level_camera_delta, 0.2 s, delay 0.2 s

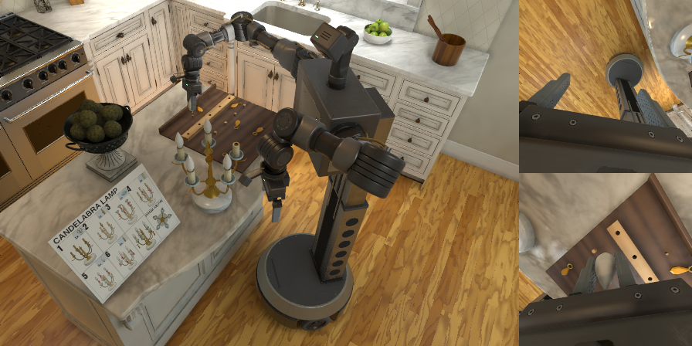R -277 1150 1513, -7 96 -26, -55 18 82, 30. L 65 900 737, 0 100 0, -21 0 98, 110. Base. Camera 1341, 3 73 69, 100 -4 0

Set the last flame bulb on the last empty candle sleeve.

R483456400494475505495 L500500500 B500500500
